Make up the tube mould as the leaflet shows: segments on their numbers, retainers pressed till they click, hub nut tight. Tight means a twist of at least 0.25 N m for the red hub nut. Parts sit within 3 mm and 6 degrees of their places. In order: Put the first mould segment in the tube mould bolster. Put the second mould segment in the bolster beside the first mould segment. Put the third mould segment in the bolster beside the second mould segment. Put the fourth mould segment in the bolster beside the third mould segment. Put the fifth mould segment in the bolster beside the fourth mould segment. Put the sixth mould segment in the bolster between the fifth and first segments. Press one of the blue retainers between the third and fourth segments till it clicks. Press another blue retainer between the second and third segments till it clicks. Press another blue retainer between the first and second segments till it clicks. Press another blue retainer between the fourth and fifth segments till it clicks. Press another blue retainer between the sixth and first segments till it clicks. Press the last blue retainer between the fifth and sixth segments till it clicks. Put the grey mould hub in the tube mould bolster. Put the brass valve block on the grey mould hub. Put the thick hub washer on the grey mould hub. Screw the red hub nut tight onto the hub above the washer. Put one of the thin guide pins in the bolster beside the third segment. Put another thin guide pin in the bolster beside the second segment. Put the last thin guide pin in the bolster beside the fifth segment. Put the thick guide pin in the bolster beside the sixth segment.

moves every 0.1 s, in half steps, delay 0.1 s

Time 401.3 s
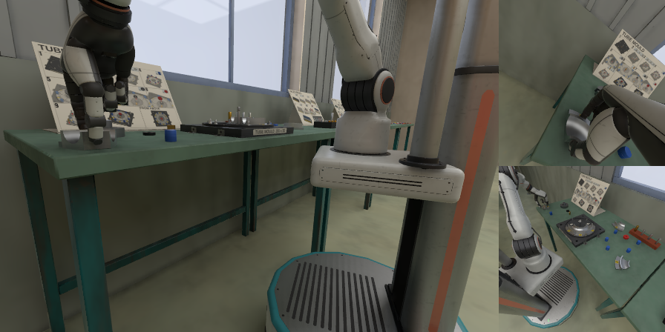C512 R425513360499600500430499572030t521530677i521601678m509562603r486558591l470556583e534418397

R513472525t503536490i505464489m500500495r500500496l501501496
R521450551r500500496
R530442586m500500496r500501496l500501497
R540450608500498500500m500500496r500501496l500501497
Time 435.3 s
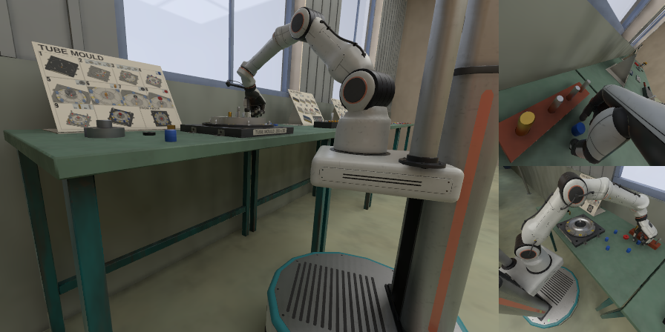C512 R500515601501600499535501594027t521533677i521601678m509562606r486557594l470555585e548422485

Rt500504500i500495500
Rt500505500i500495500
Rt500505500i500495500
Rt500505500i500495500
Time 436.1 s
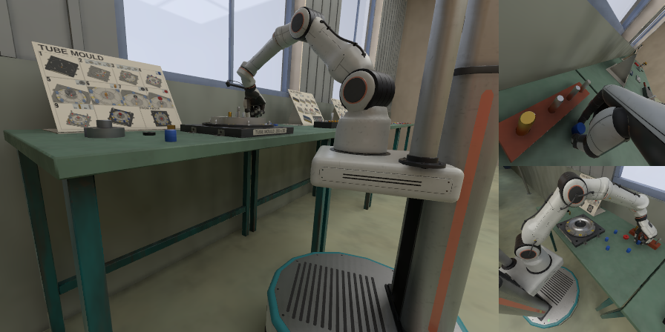C512 R500515601501600499535501594011t522544677i522589679m509562606r486557594l470555585e548422485

Rt501519494i503481493m500500496r500500496l500501497
Rt503531488i505470487m500499495l501500496
Rt504534487i506467486m500500495r500500496l501501496
R502494499t504534487m500500495r500500496l501501496
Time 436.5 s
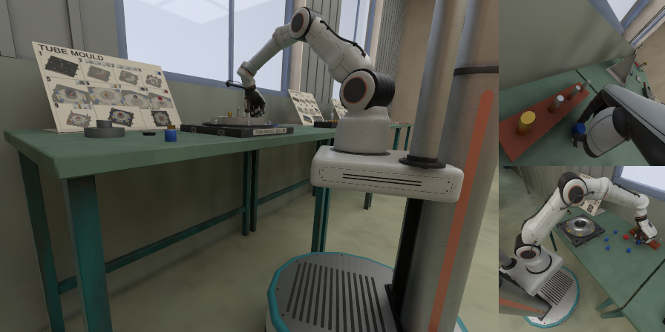C512 R500515601501600499535501594007t522546676i522586678m509562602r486557590l470556581e548422485

R501488494m500500496r500500496
R496466476500506500500i498467486m500500496r500501496l500501497
R488446450500512500500t509532488i497466485m500500496r500501496l500501497
R478444415500520500500t512531488m500500496r500501496l500501497
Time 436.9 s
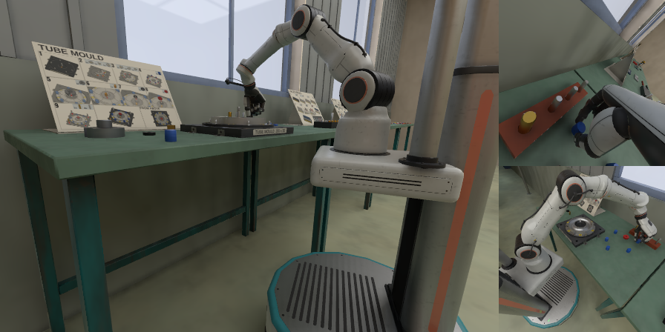C512 R499510597500600499538501593006t516548675i527587678m509562596r486558586l470557577e548420483

R473456390500528500500i503466486m500500496r499501496l500501497
R469466376499532498500t507533487i505467486m500501496r499501497l500501497
R469474376499532498500
R469482373496532498500t509531488i489466484m500502498r500502498
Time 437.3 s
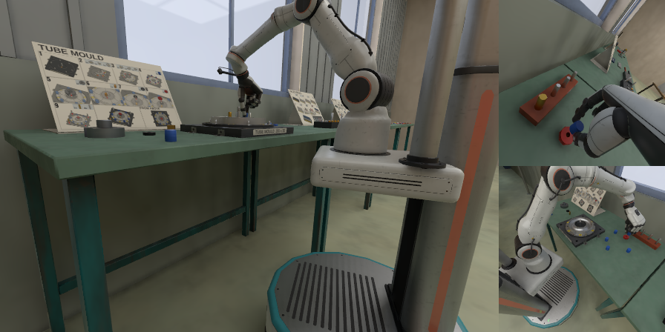C512 R493502574500600500556500583003t518549675i537585678m509563591r486559581l469559573e548412471

R469484373496532498500t514530489i494465484l500501499
R469486373496532498500
R468488372496534498500t514532488i499466485r500501499
R468490372496534498500
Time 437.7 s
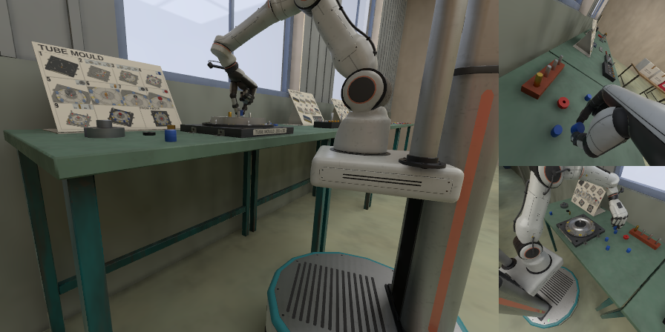C512 R486498547500600501575499566008t526546676i526586678m509564589r486560580l469560572e546408461

R469494373494532499500t504534487
R469496373496532501500t505534487i493465483
R472500381497530499500t508533487i491464483
R477514407496524498500t511533487i495464483
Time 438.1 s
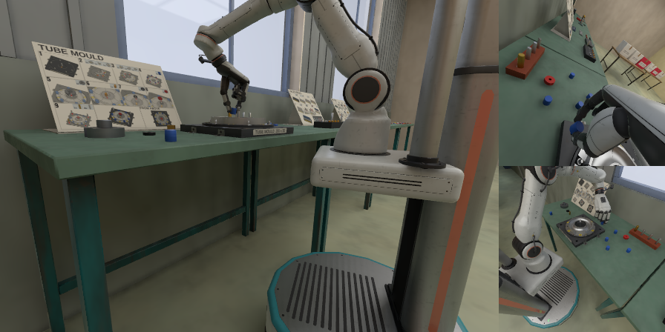C512 R479497520500600501589499546008t524546676i528586678m509564589r486561579l469560572e542407453

R484526438494516499500t506534487i503468487
R494520470496508501500t500534487i505470488
hold
Rt497533487
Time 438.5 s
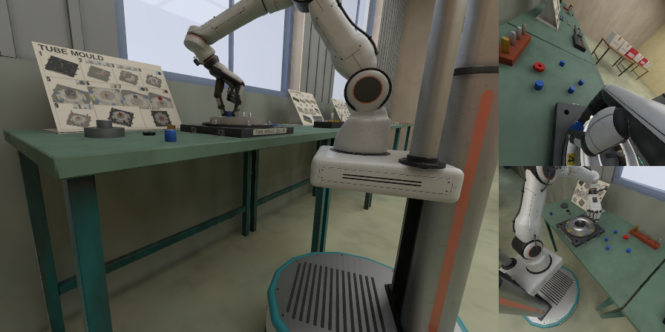C512 R476501508501600501593499537007t533547676i522586678m509564589r486561579l469560572e539409450

Rt496532488i506469487
hold
Rt496532488
Ri503467486
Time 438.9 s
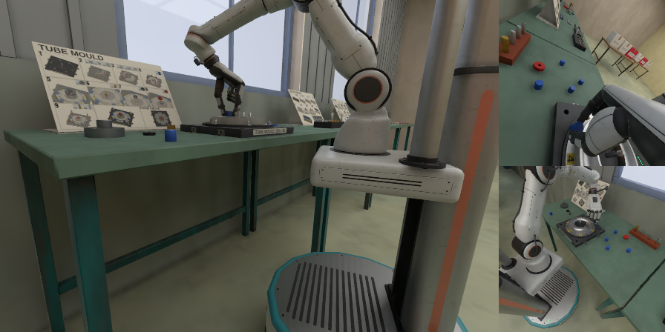C512 R476501508500600500593500537008t530546676i526587678m509564589r486561579l469560572e539409451

hold
hold
hold
hold
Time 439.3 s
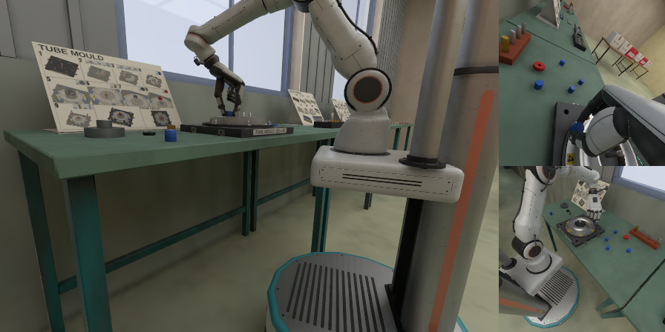C512 R476501508500600500593500537008t528546676i525587678m509564589r486561579l469560572e539409451

R503500501
Rt499533488
hold
hold
R505500494
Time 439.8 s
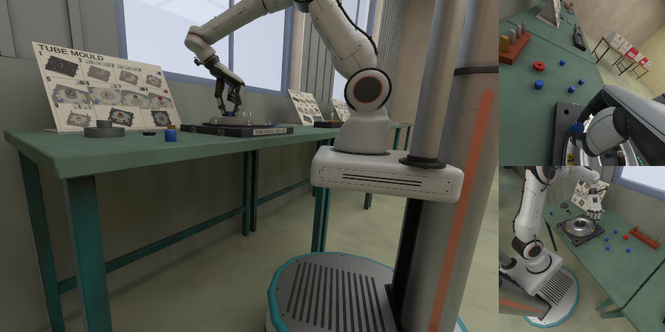C512 R476501508500600500593500537008t526546677i525586678m509564589r486561579l469560572e539409451

R508504487
R507508488
R504510495
R502510499
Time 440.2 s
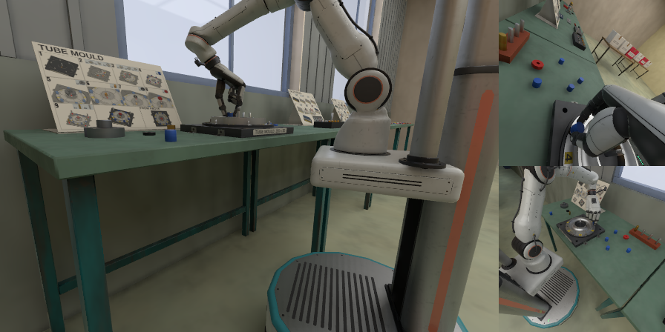C512 R477502506500600500593500537008t525546677i525586678m509564589r486561579l469560572e540408450

R504508499
R504506499
hold
hold
hold
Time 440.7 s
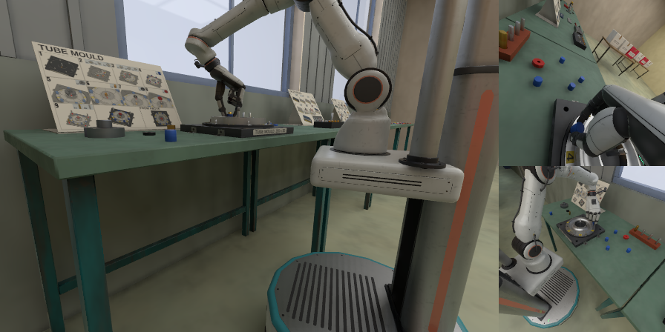C512 R477504506500600500593500537008t525546677i525586678m509564589r486561579l469560572e539408450

R504508499
R504516499
R504520499
R504522499
R504522499
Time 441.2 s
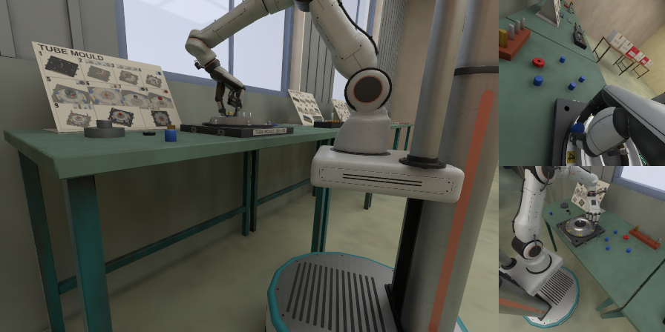C512 R477505506500600500593500537008t525545677i525586678m509564589r486561579l469560572e539408450

Rt500534487
hold
R504520499498502497500
hold
hold
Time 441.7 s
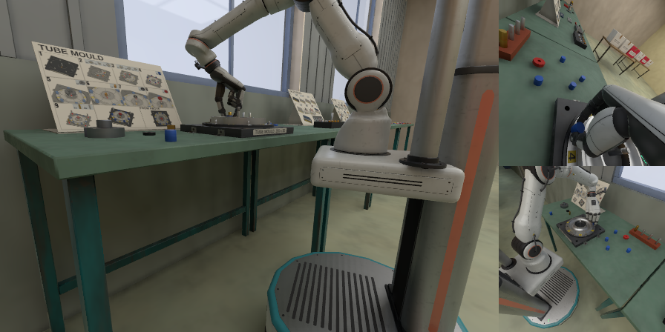C512 R477505507500600500593500537008t525546677i525586678m509564589r486561579l469560572e539409450

R506504498
R506490498
R506490498
hold
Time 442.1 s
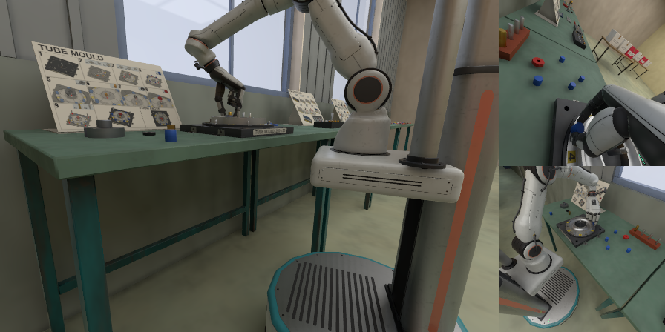C512 R477505507501600500593499537008t525545677i525586678m509564589r486561579l469560572e539409450

hold
R506488498t500518494i501483494
R504484499t499500500i499500500
R504478499t500499500i500501500
R506474501i501502500
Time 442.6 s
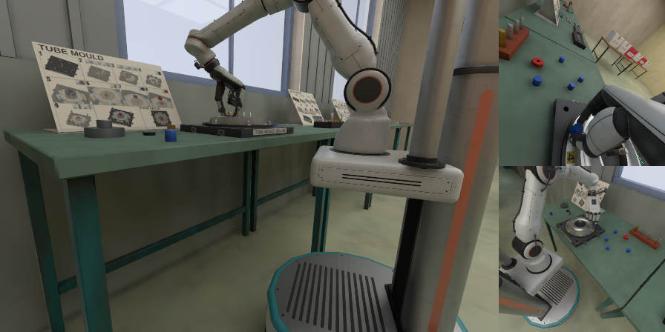C512 R477504506501600499593499537012t525542677i524586678m509564589r486561579l469560572e539409450

R512466514500502500500t500500499i500502500
R524458535500506500500t500499499i500503500
R545470569500512500500t499492500i499509500m500498506r500500504l501498504
R564488597500520500500t498490500i498512500m500499508r500498505l500499505
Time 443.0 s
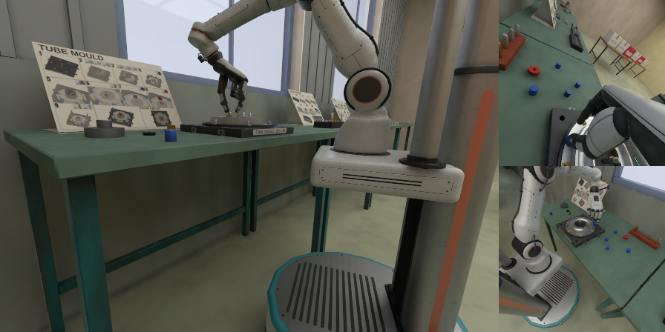C512 R481496512500600500594500534014t525541676i525589678m509564589r486561579l469560572e541407451

R572502608500522500500t497492500m500500508r500497510l501496506
R572502608500520500500i498505500m499500508l501498507
R573506610502522499500m499499507r500500505l500500504
R572508608502522499500i499500500m500500503r500500503l500501504
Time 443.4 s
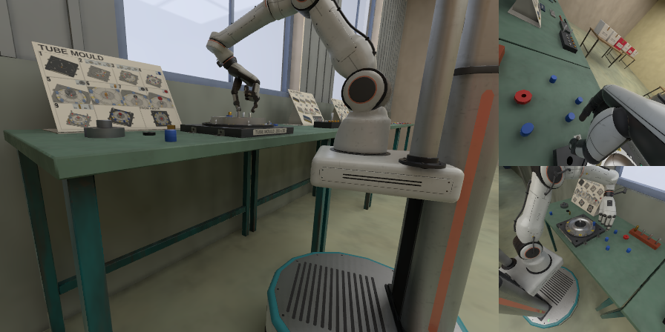C512 R496496535500600498598500518028t522532676i522601678m509563601r486558590l469556581e544409461

R572510608502522499500m500500503r500500503l500500502
R571512607503520501500l501498503
R569518605503520501500r500499502l501499501
R566522600503518498500m500500501l501499501
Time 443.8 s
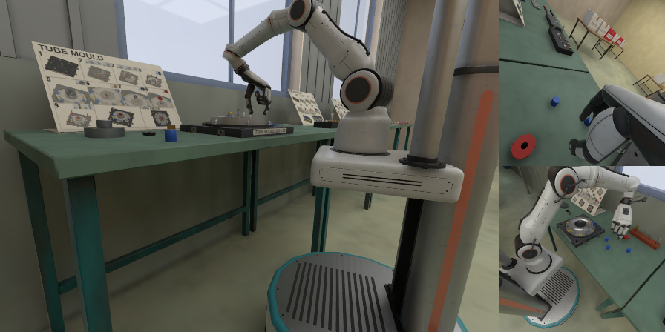C512 R511499559500600498600500502028t522532676i522601678m509562604r486558593l469556584e544416475

R555530581503516498500m500500501
R541536559503512501500
R520524530
hold
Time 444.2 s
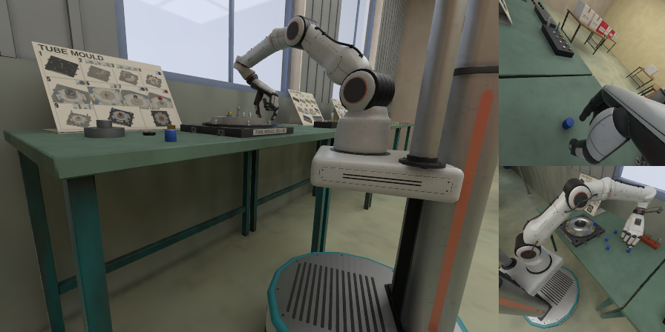C512 R521506576500600498600500491028t522532676i522601678m509562605r486557594l470555585e545427488

hold
hold
hold
hold
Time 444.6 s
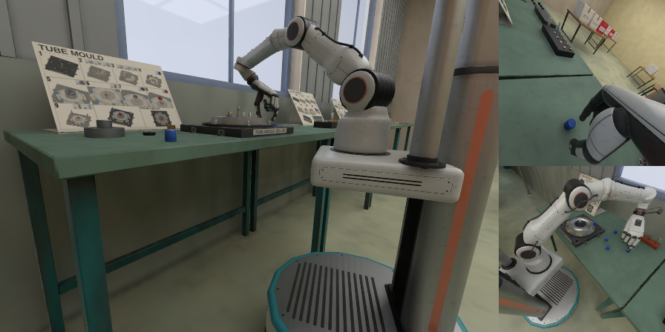C512 R521506576500600499600500491028t522532676i522601678m509562605r486557594l470555585e545428489

hold
hold
R501496497
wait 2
R501498497
hold
R504500499t500502500i500497500
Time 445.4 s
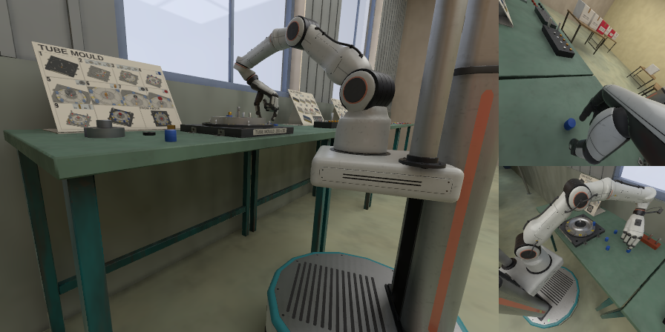C512 R521506576500600499600500491028t522532676i522601678m509562605r486557594l470555585e545427489

R517510510t500505500i500495500
R527522522502500499500i500495500
R522530519t499504500i499495500
R513530508t499503500i499494500
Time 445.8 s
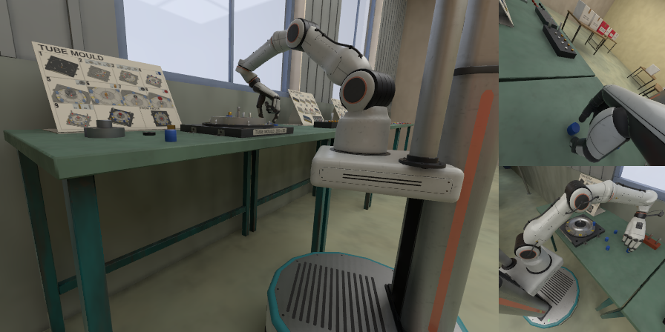C512 R525510579501600499600499491021t522536676i522597678m509562605r486557594l470555585e545429490

R506522501t500503500i500494500
R502512499t500504500i500494500
R501504497t500504500i501493500
Rt500504500i501493500
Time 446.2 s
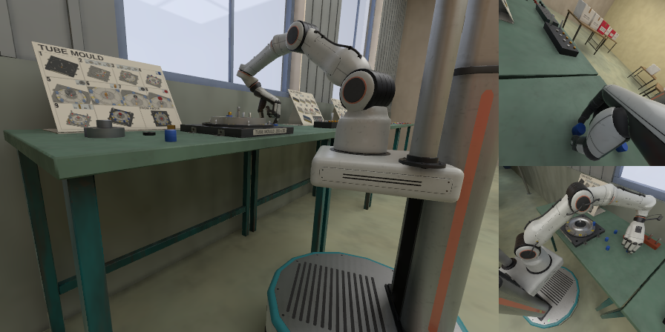C512 R526514580501600499600499491014t521540676i522590679m509562605r486557594l470555585e546430492

Rt500504500i501493499
Rt501505499i501493498
Rt502519494i503481493m500500496r500501497l500501497
Rt503531489i505471488r500500496l501500496
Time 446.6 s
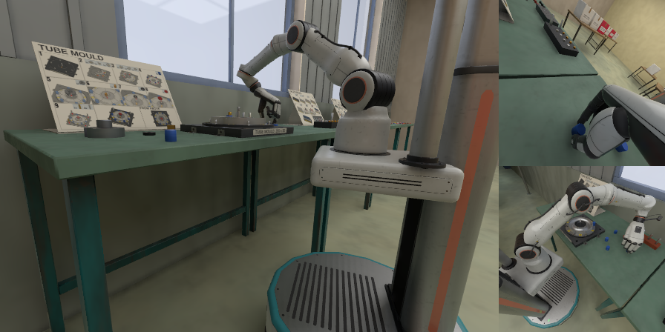C512 R526514580501600500600499491010t522542677i523585678m509562605r486557594l470555584e546430491

Rt503534487i505468486m500500495r500500496l501501496
Rt503534488i505467486m500500495r500500496l501501496
R501494497t505533488r500500496
R501488494500502500500t512527491i494470486m500500496r499500496l500501497
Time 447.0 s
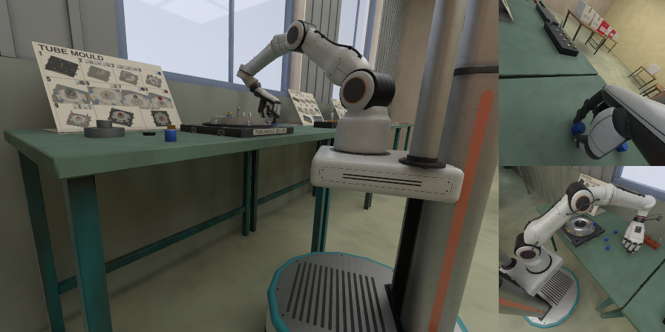C512 R526514580501600500600499491005t514547675i530584678m509562598r486557588l470557579e546430491

R497466475500508500500t514521494i499475490m500500496r499501496l500501497
R492444450500514500500t512516496i503484495m500500496r500501496l500501497
R487442414500524500500t505517495m500500496r500501496l500501497
R483456386500532500500t501521494i503481493m500500496r500501496l500501497
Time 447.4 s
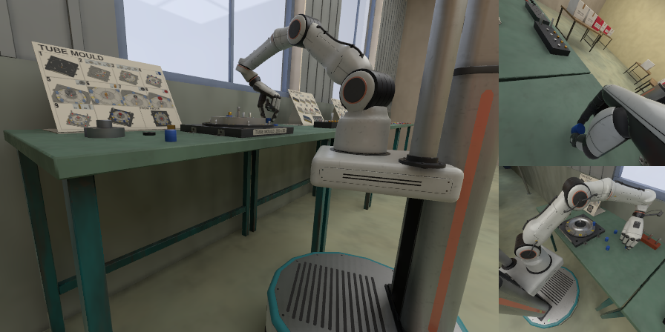C512 R524506572500600500599500483009t526543676i522584678m509562594r486558583l470558575e546426488

R481468373498536501500t499524492i504477491m500501496r499501497
R480474368497538499500t500528491i505473490r499502498l500501498
R480480368496540498500t501531489i506471488m500501498
R479484367494540499500t502534488i506467486r500502499
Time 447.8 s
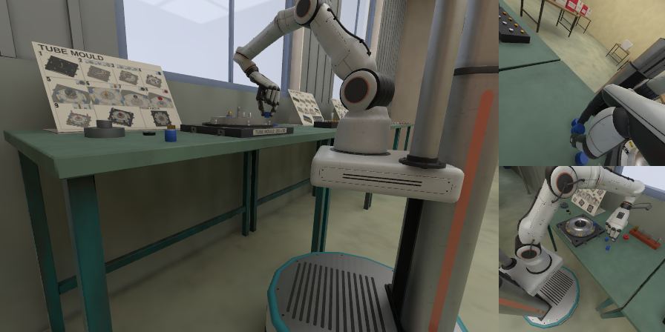C512 R520499545500600502590501457009t525543676i523584678m509563589r486559580l469559572e550414475

R480488364496540501500t502534488r500502500
R481490365496538501500t505534488
R481494365496538501500i506468486
R482498374494538502500
